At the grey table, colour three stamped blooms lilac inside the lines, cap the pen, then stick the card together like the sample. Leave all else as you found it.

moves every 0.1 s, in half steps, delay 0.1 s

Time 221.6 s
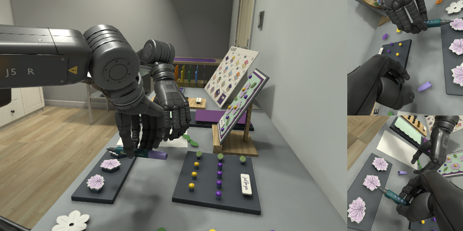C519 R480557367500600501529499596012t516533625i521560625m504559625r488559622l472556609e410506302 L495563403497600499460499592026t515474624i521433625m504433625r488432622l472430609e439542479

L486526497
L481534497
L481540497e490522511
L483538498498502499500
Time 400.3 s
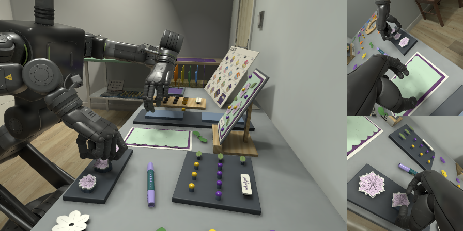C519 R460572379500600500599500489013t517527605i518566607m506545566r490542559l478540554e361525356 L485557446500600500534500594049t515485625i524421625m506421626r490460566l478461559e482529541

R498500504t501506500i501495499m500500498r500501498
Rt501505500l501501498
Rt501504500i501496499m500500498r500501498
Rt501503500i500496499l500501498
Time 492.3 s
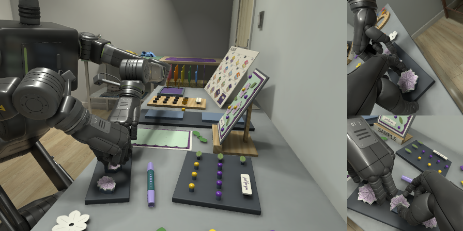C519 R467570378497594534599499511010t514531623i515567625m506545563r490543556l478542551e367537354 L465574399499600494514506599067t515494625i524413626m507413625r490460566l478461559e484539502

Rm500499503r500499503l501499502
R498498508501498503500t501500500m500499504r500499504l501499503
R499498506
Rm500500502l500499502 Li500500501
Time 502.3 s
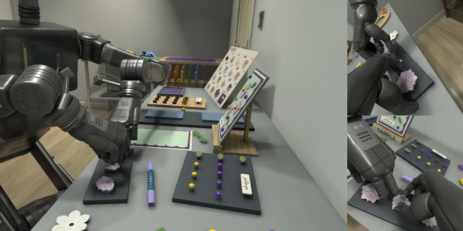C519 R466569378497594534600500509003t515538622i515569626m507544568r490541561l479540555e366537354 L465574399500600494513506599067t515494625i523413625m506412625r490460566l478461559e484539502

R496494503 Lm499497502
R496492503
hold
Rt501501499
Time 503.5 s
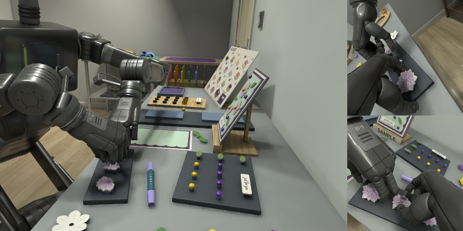C519 R465569378497594534600500509004t515536622i516566624m506543571r490541564l479539558e366537354 L466574399500600494513506599067t515494625i523412625m506412625r490460566l478461559e484539502

R499508502t500503500i500497500m500500497r500500497l501501498 Lm500499502
Rt499499501i499500501m500500497l501501498 Li501501500
Rt499498501i499502501m500500497r500500497 Li500501500
Rt499497501m500501498r500501498l500501499 Lm500499501
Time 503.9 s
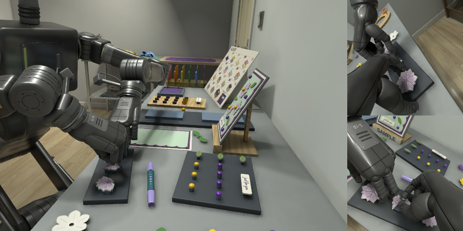C519 R466569378498594534600499509000t515539622i516562625m506543567r490541560l479540554e366537354 L466574399500600494513506599067t515494625i524412625m506412626r490460566l478461559e484539502

Rm500501501r500501500
Rt499497501i499502500m500500502r500500502l500500501
Rm500500503r500500503l500499502 Li500501500m500500501
R497510501t499497501i500501500m500500503l500499503
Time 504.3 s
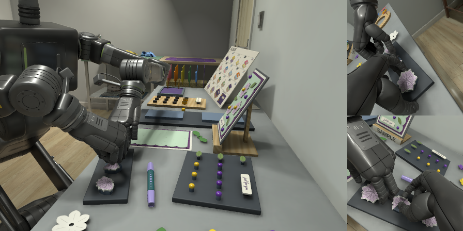C519 R466569378498594534600499509001t515538623i515565625m506544568r490541560l479540554e366537354 L466574399500600494513506599068t515494625i524412625m506412625r490460566l478461559e484539502

R497512501m500500503r500500502
R497514501m500500503r500499502l500500502
R496514503t499497501 Li499502501
R496514503m500500502r500500502
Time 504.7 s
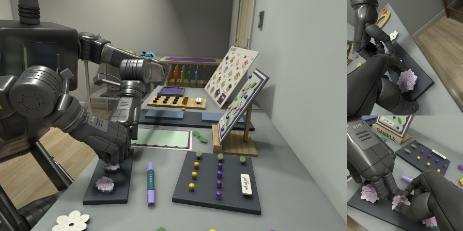C519 R466570378498594534600499509002t516538623i515567625m506543571r490540563l478540557e366537354 L465574399500600494513506599067t515494625i524412625m506412625r490460566l478461559e484539502

R496514503l501500501 Lm500501501
R496514503 Li500501500
hold
hold
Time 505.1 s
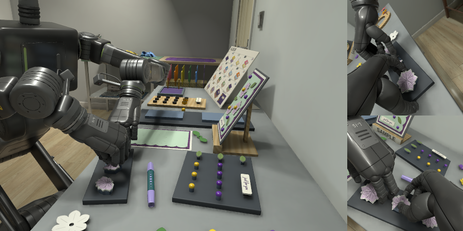C519 R466570378498594534600499509003t516538623i515567625m506543573r490541565l479540558e366538354 L465574399500600494513506599067t515494625i523413626m507412625r490460566l478461559e484539502

hold
R491512500 Li500501499
R489510499 Lm499501501
R488510498
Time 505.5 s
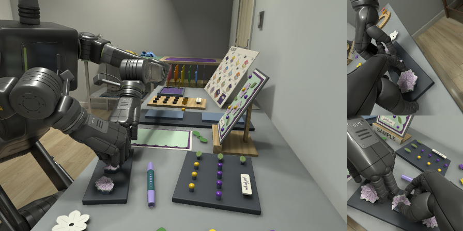C519 R465570378498594534600499509003t516537623i515568625m506543573r490541565l479540558e366538354 L465574399500600494513506599067t515494625i523413625m507412625r490460566l478461559e484539502

R489512499 Li501501500
R491512500
Li501500500m500502501
R496512500
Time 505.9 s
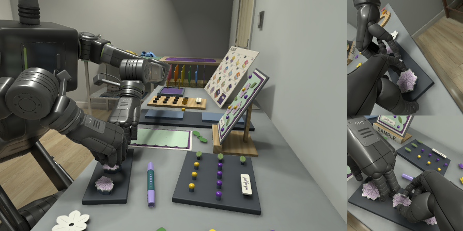C519 R464570378498594534600499509007t516533624i515568625m506543573r490541565l479540558e365538354 L465574399500600494514506599067t515494625i524413625m506412625r490460566l478461559e484539502

hold
R496514500
Li499501501
hold
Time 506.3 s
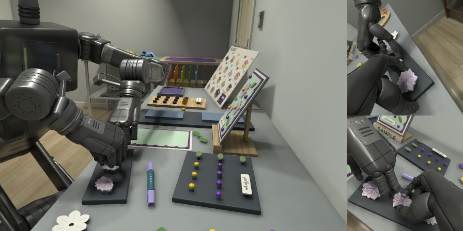C519 R464571378498594534600499509009t516532624i515569625m506543573r490541565l479540558e365538354 L465574399500600494514506599067t515494625i524413625m507412625r490460566l478461559e484539502

Lm499502501
Li500501500
Lm499503501
hold
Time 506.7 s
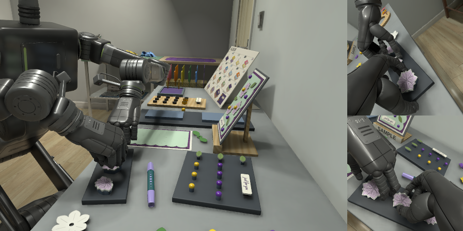C519 R464571378498594534600499509009t516532624i515569625m506544573r490541565l479540558e364538354 L465574399500600494514506599067t515494625i523413626m506412625r490460566l478461559e484539502

hold
R497510501499502502500
R499510502t499505499i500494499 Li500500499m499503500
Rt500515496i501485497m500500499r500500499l500500499
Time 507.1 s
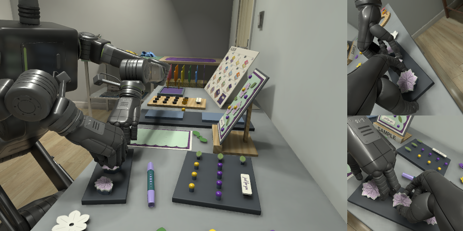C519 R464571378499594534600498508009t515532624i515569625m506543573r490541565l479540558e364538354 L465574399500600494514506599067t515494625i524413626m506412625r490460566l478461559e484539502

R501508503t502527490i504474492m500500497r500500497l500500498
Rt503533484i505466486
R499510502t503534483i505470487m500500497r500500497l500500498 Lm499503501
Rt503533484i504471486m500500497r500500497l501501498 Li500500501
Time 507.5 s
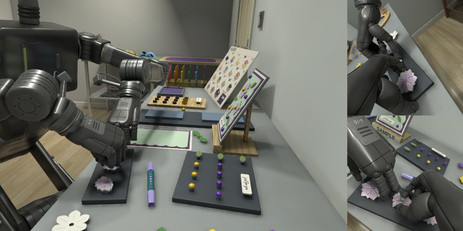C519 R465571378499594534600499508003t516534624i518561624m507544570r490541562l479540556e365538354 L465574399500600494514506599067t515494625i524413625m506413624r490460566l478461559e484539502

Ri503473487m500500497l501501498
Rm500500497r500500497l500501498 Lm500503502
R496512500t503525488i504476489m500500497l500500498
Ri504475488m500500497r500501497l500500498
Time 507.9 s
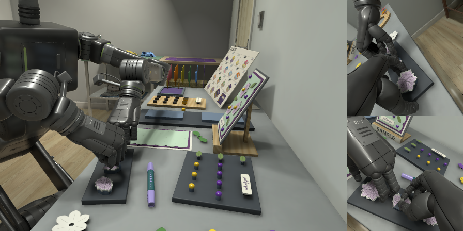C519 R465571378499594534600498508000t516541622i517559624m507544566r490541559l479541554e365538354 L465574399499600494514506599067t515494625i524413626m506412625r490460566l478461559e483539502

Lm500503501
R498514504500500504500t502523488m500501498l500501498
Rr499501499
R497514501
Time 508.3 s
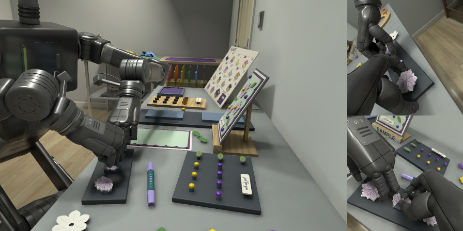C519 R465571378498594534600499508000t515542622i516559624m507544564r491542557l479541552e365538354 L465574399500600494514506599067t515494625i524413626m506412625r490460566l478461559e483539502

hold
Lm500504501
hold
hold
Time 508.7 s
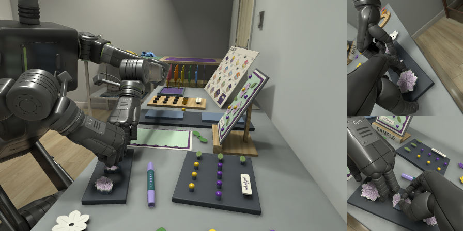C519 R465571378498594534600499508000t515542622i516559624m507545563r490542556l478542551e365538354 L465574399500600494514506599067t515494625i524413626m506412625r490460566l478461559e483539502

R497516501
R497518501499502502500
hold
R497520501
hold
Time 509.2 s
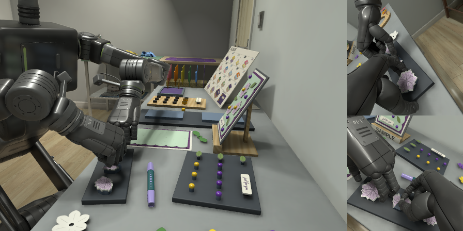C519 R465571378499594534600498507000t515542622i516559624m507545563r490542556l478542551e365538354 L465574399500600494513506599067t515494625i524413626m506412626r490460566l478461559e483539502

Lm500504500
hold
hold
hold
R497516501
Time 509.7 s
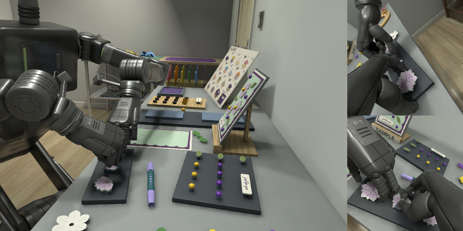C519 R465571378499594534600498507000t515542622i516559624m507545563r490542556l478542551e365538354 L465574399500600494513506599067t515494625i524413626m506412625r490460566l478461559e483539502

R499512502
R499508502
R499504502
hold
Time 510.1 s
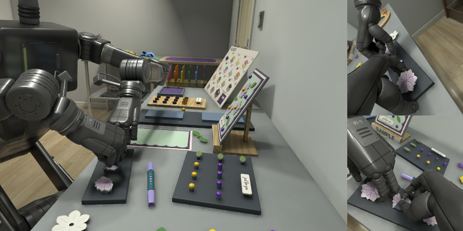C519 R465571378499594534600499507000t515542622i516559624m507545563r490542556l478542551e365538354 L465574399499600494514506599067t515494625i524413626m506412625r490460566l478461559e484539502

Rt503522489i505474486r500501499 Li500500499
hold
Li500499499m499504501
Li500499500
